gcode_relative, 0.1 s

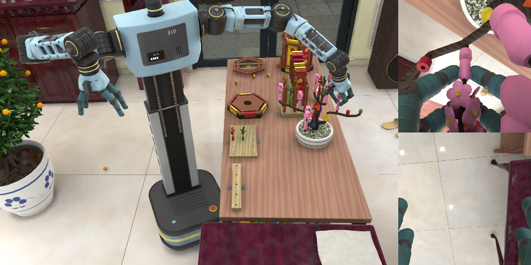R 455 -286 570, 0 0 -100, 47 88 0, 112, tips 19 -66 131, 19 66 131, -19 66 131, -19 -66 131. L 377 692 241, -3 30 -95, -98 -18 -2, 5, tips 18 11 130, 19 -11 130, -19 -5 130, -19 5 130. Base. Camera 1421 -239 1197, -74 19 -64, 33 94 -9

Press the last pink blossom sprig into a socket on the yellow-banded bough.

T1 G91 G1 X-0.2 Y-0.4 Z0.0
T2 G91 G1 X-0.2 Y0.6 Z-2.2 A0.0 B0.0 C0.0 S0.0
